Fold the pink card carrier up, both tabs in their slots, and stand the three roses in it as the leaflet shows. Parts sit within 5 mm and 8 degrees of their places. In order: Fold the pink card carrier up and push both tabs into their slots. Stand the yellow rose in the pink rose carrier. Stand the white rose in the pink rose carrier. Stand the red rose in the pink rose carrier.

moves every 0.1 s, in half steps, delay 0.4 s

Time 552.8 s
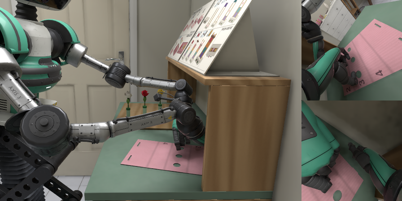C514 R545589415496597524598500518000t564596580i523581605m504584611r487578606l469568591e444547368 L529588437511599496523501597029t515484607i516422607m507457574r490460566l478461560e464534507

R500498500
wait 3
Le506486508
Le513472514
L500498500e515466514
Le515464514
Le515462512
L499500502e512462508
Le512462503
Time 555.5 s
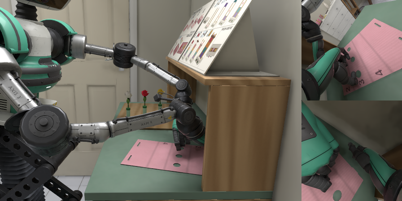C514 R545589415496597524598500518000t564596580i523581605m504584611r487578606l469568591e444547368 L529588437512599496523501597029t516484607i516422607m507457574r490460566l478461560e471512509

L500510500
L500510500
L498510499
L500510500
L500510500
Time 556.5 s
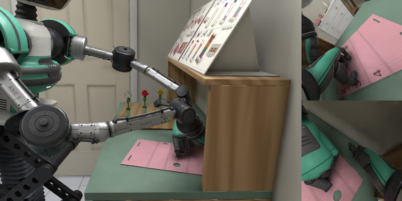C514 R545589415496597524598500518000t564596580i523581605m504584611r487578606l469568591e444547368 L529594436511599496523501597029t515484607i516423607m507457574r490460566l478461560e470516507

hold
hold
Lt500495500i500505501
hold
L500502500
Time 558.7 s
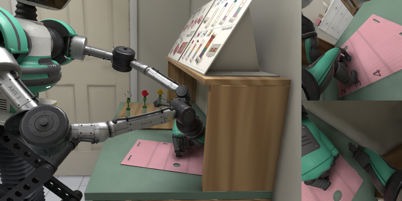C514 R545589415496597524598500518000t564596580i523581605m504584611r487578606l469568591e444547368 L529593436512599496523501597021t517479607i517429608m507456567r490460560l479460554e470516507

L496474499495480486500m500500502r499499501l500500501
L496476499497482487500r500500502l500500502
L498484501499488489500m500500502
L499490502498492493500t500498499i501504498
L498496499
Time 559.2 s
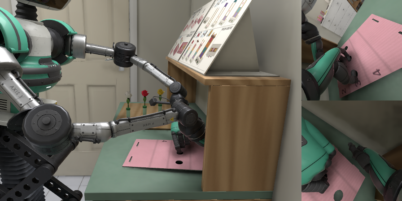C514 R546590415496597524598500518000t564596580i523581605m504584611r487578606l469568591e445546369 L529589436521598498516499599021t517479607i517429608m507456564r490459557l478459552e471510514

hold
Li500503499m500500501r500500501
Lt499499499l501500501
R500502500 L500500500
Re501494504 Le500494494
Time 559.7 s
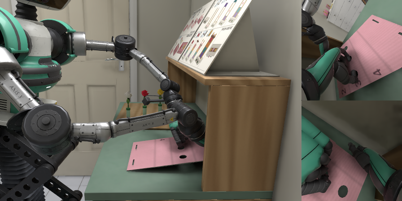C514 R546590415496597524598500518000t564596580i523581605m504584611r487578606l469568591e445546369 L529585436529596498505501600021t517479607i517429608m507456567r490459559l478459554e471504519

Re498484508 L500502500e496494491
R499500502e497476512 Le492494490
Re496472515 Le491498487
Re497466518 Le489496487
Re497460520 Le486496484
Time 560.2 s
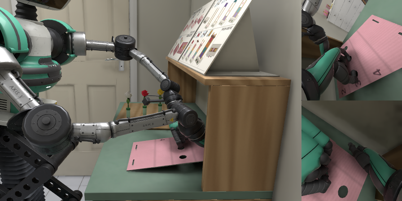C514 R546590415496597524598500518000t564596580i523581605m504584611r487578606l469568591e445546369 L529585436528596498505501600022t517479607i517429608m507456568r490459560l479460555e471503519

Re498456524 Le484496481
Re499454525 L496500499e483496479
R498500499e501452527 Le481496478
Re503452528 Le482496476
Re503454528 L500500500e484496477
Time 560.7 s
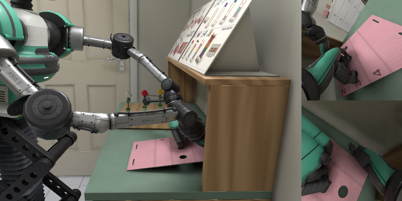C514 R546590415496597524598500518000t564596580i523581605m504584611r487578606l469568591e444538373 L529585436528596498505501600022t517479607i517429608m507456568r490458560l479460555e468502515

R500500500e505458526 Le485496477
R501498498e506464524 L500498500e486496482
Re505470520 Le490496485
R500498500
Re502492507
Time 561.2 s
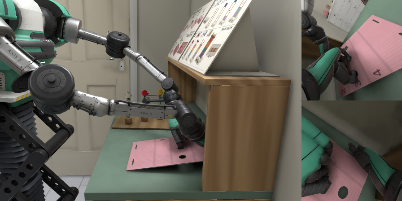C514 R546590415495597524598500518000t564596580i523581605m504584611r487578606l469568591e444525380 L529585436528596498505501600022t517479607i517429608m507456568r490458560l479460555e463501509

hold
hold
hold
hold
R484498500
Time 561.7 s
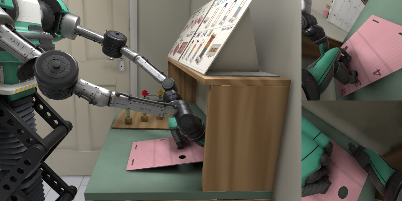C514 R546590415496597524598500518000t564596580i523581605m504584611r487578606l469568591e445518385 L529586436528596498505500600022t517479607i517429608m507456568r490458560l479460555e461500506

R466498501498498499500 L500500500
R458498501 L501508498501500504500
R464496503499498502500 L499518498500500508500
R479498502 L498514499500500506500
R491498502
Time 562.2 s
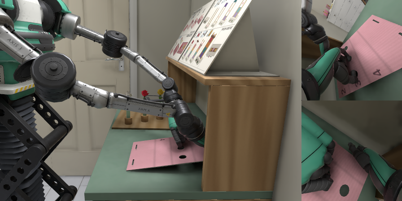C514 R544590415496597524598500518000t564596580i523581605m504584611r487578606l469568591e444519384 L529586437528596498505500600022t517479607i517429608m507456568r490458560l479460555e461500506

Lt500498499i501504499
L502500501t500497499m500500499r500500499l500500499
Ri500498500 Li501505499m500500498r500499498
Lt499496498i500506498m500500497r500499497l500499498
Lt500493497i501508497
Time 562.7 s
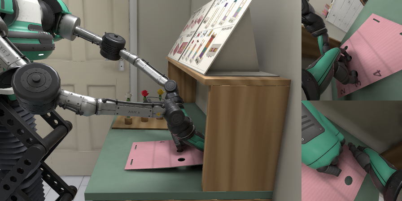C514 R538590415495597523598501519000t564596580i523582605m504584611r487578606l469568591e437525376 L529588436524597498505500600022t516479607i517429608m507456568r490458560l479460555e460503502

Ri500498500 Lt500488496i502513495r500500499e496508501
Lt501483494i503517492r500500499l500500499e493518502
Lt501482494m500499499e491522504
Ri501498500 Lt501481493i503518492r500499499l500500499e489522501
Lm500499498r500499499e489522501
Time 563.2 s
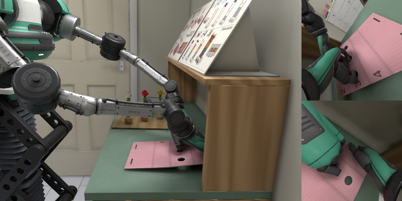C514 R538590415495597523598501519000t564596580i523581605m504584611r487578606l469568591e437525376 L529588436525597498505500600022t517479607i517430608m507456565r490458558l478459553e460503501

Lm500500499e488522499
Le488522497
Ri500498500 L501498498e487522494
Le488522492
L501500498499498502500t500490497i501509497
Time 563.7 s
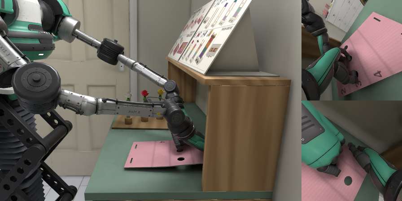C514 R538590415495597523598501519000t564596580i523580605m504584611r487578606l469568591e437525376 L529588437525597499505500600022t517479608i518430608m507455563r490457557l478459551e457508502

L501500498499498504500t500500499i500501500
L501498498501500504500t500501500i500499500
L501498498501500504500t500502500i500498500
L500498500500500506500t500503500i500497500
Lt500503500i500497500
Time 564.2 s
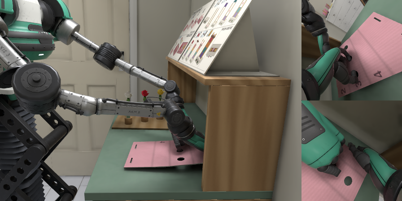C514 R538590415495597523598501519000t564596580i523580605m504584611r487578606l469568591e437525376 L529588437524597498505500600022t517480608i518430608m507455563r490457556l478459551e454513501

Ri500501500 L496488499499500504500i499497500m500500501
L488474499499498502500t499500500i499497500m500501505r500502503l500501501
Ri500502500 L480470499498490501500t499499499m500500506r500501503l501502506
Ri500501500 L470480496496480501500i499499500m500500506r500502507e485522569
L463490492493472502500t500499499m500500506l500501503e479528563
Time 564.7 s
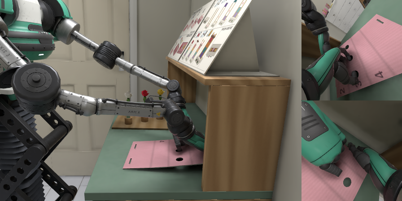C514 R538590415495597523598501519000t564596580i523579605m504584611r487578606l469568591e437525376 L529588436519598498505501600027t517483608i518427608m507455563r490457556l478459551e455512497

L459496489491466502500i499500500m500501505r500500504l500500502e476528556
L461500491491464502500r500500502l500500502
L461500489491464502500r500500502
L461500489491466502500
L459500489491466502500r500501501l501500501
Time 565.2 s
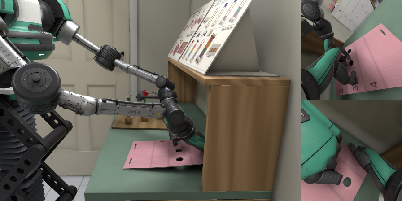C514 R538590416495597523598501519000t564596580i523580605m504584611r487578606l469568591e437525376 L522583435518598498488504599027t516482607i517425608m507456572r490459563l478461557e453515512

L461500489491464502500
L462500488491464502500
L461500489491466502500
L461500489491466502500
L463500490491464502500
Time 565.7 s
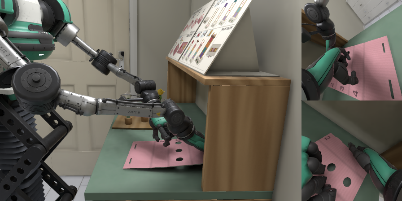C514 R538590415495597523598501519000t564596580i523580605m504584611r487578606l469568591e437525376 L512583433518598496460511591026t517482607i516425608m507456574r490459565l478461559e446521522

L463500490493464502500
L463500490494464500500
L462500488492464500500
L461502489492466500500
L463502490494466500500e457524476
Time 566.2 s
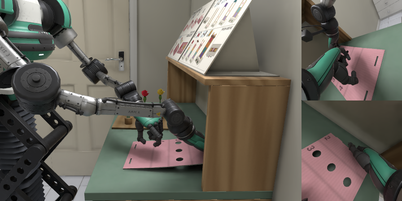C514 R538590415495597523598501519000t564596580i523580605m504584611r487578606l469568591e437525376 L501583429518598494431517570026t517482606i516425608m507456574r490460566l479461559e434532523

L469500492496470501500
L477498494496480501500
L486500496498488501500
hold
L500500500
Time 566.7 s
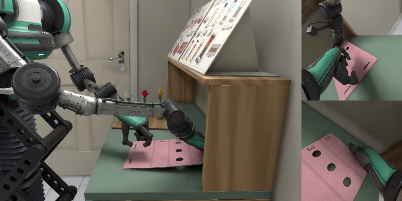C514 R538590415495597523598501519000t564596580i523580605m504584611r487578606l469568591e437525376 L491584427519598493412521543026t517482606i516425608m507456574r490460566l479461559e421541517

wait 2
R500500500 Lt504498501i500497502m500500502
Lt526484504i500482507m499501515r500501504l500500501
Lt545464497i501458505m497472546r498491534l500501513
Lt547446483i505442491m497419544r494450554l492480540
Lt525438469i509457487m499398515r492405533l481438538
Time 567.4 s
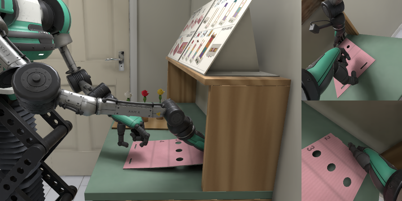C514 R538590415495597523598501519000t564596580i523580605m504584611r487578606l469568591e437525376 L489584426519598493409521536026t517482606i516425608m507456574r490460566l479461559e417543514

Lt498446468i509477488m501422487r494404498l480418511
Lt486466479i506490491m501466482l487440491
Li503494494m500489491l497475486
Lt492495499m500493493r500495494l501492492
L499512498500502500500t496499501l501495494
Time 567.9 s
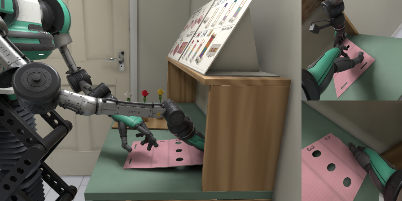C514 R538590415495597523598501519000t564596580i523580605m504584611r487578606l469568591e437525377 L489584426519598493409520536039t571431595i520367606m503386625r485415621l473442599e418543514

L497536495500504500500
L496554491500506500500t499500500
L496562491498508499500l500499500
L496558493498506499500l500500501
L497548497
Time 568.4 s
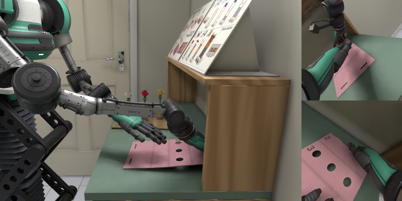C514 R538590415495597523598501519000t564596580i523580605m504584611r487578606l469568591e437525377 L489585426519598493409520537029t556396575i527357597m504348603r482356598l460379587e417543514

L498538499500502500500
L500536500
R491488502501502498500 L500530500l500500499
R477472502501508498500 Li500501500m501503504r500502502
R460454502500510500500 Li500502502r500502503
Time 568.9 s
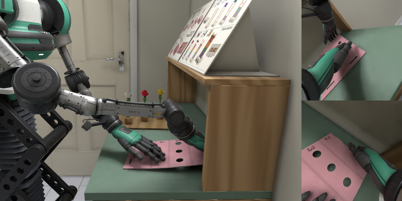C514 R538590415495597523598501519000t564596580i523580605m504584611r487578606l469568591e437525377 L488598424519598491411521541030t555396575i527356597m504346601r482355597l460377585e416544512

R449438503 Li500503503m502504505
R439432504 Li500502503m502505507l500500501
R428436505i500497499 Lm502506507r501504505
R419452507502500501500e450504447 Lm502506508l499500500
R412470509i500497499 Li500504505m502507508
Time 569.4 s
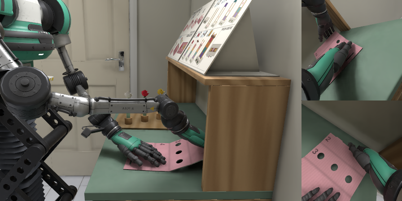C514 R533584416497597523599500515000t564596580i523582605m504584611r487578606l469569591e432527371 L489603424522597490412524541033t555396575i527354594m503342596r482352594l461378585e414544511

R417486508i500497499 Li500505505m502508510r500505506
R436496505 Li500505506m502510511
R474502503i500497499 Lr500505506
R519500499 L497514503i500504505l501500500
R559502495499500502500 Li500504505m502510510
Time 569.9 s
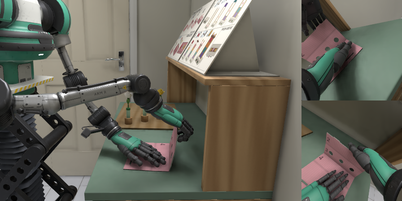C514 R513570417497597523599499514000t564596580i523581605m504584611r487578606l469568591e418529357 L489603424522597490412525541033t555396575i527354594m504343597r482353595l460378585e414544511

R585512494 Lm502510510r500505505
R592528498 Li500504504m502510511
R587544507 Li500504504r500504504
R576558519 L495504505r501504504
R563570528i500501501 L495484505m503510511e514494510
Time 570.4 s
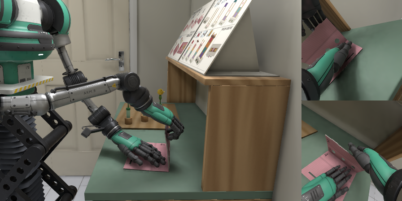C514 R511570418497597524599500514000t564596580i523579604m504584611r487578606l469568591e417529356 L489603424523597489412525541031t555396575i527356597m504345600r482355597l460377585e414544511

R546568529i500502501 L504466507m502510510e521490514
R528556526 L521456514i499499499r499500500e527488516
R514536516 L540458521i500497497m500503502r499497497
L553466527i500497496m499495495r499496496
L557482526m498492492
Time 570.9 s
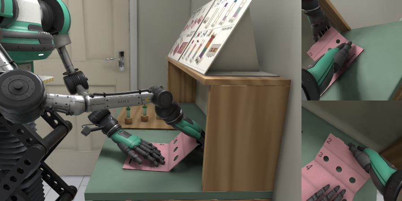C514 R532582421495597524599501514000t564596580i523579604m504584611r487578606l469568591e432528372 L488601424521597490412524541028t555396575i527359600m505348604r483358600l461377585e415544512

L550502522m498492492r500499499
L538522512
L526534503
R500500500 L517538498
L509538498
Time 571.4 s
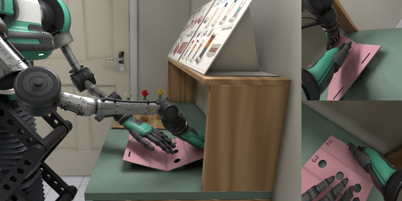C514 R535591424496597524599501514000t564596580i523580605m504584611r487578606l469568591e436527379 L499592429519598491411521542027t555396575i527357597m505351607r482355598l461377585e422541515

L502540501
L499542502m500503504
L499538504m500504505
L497530503t501500500i500500501
Li500503504r501504505
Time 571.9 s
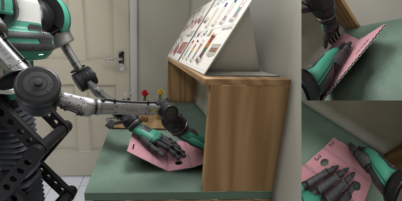C514 R536591424496597524599501514000t564596580i523581605m504584611r487578606l468569591e436527379 L506600431520598491412522542031t555396575i527357597m504344599r482354596l461377585e425540512

Ri500499499 Lt499499500m501506508r501505506
Rl500498499 L499520504t499499500i500504505m501509511r501506507
Li500504505m501508509r501506508
Lt501500499m501508510r501507508
Lt500500499i500505506m501509511r501508509
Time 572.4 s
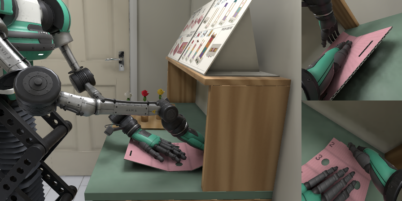C514 R535591424496597524599501514000t564596580i523581605m504584611r487578606l468570591e436527379 L506603430524597489413526541034t557397575i527354593m504341595r482351592l461377585e423541510

R501492504499498498500i500498499l501498499 Li500505506
R491482510499496498500 Li500505506m500511512r501508509
R480472513501494498500 Lt499500501m500511512r501508509
R468468512501494498500i501498499 Lt502501501i499505506m501512512
R460472510 Lm501512512r502508508
